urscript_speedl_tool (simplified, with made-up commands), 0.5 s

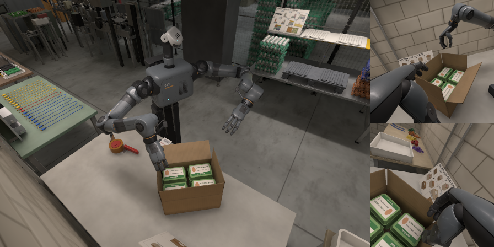R -130 784 559, 15 98 12, 29 7 -96, 31, tips 17 17 124, 25 63 125, 6 66 125, -14 65 121. L 221 756 802, -41 91 7, 43 12 90, 96, tips 17 36 106, 32 -130 106, 6 -131 107, -20 -131 104. Base. Camera 1154, -2 68 73, 100 4 0

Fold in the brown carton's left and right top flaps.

right: speedl(in_tool([-0.111, 0.017, 0.007, -0.06, 0.08, -0.08]), a=5)
right: rq_move(238)
right: set_thumb([0.002, 0.034, -0.006])
right: set_index([-0.002, -0.021, -0.006])
right: set_middle([0.000, -0.007, -0.004])
right: set_ring([-0.001, -0.001, 0.000])
left: speedl(in_tool([-0.005, -0.177, 0.105, -0.09, -0.14, 0.67]), a=5)
left: rq_move(0)
left: set_thumb([0.000, 0.000, 0.000])
left: set_index([0.000, 0.000, 0.000])
left: set_middle([0.000, 0.000, 0.000])
left: set_ring([0.000, 0.000, 0.000])
set_base([0.000, 0.000, 0.000])
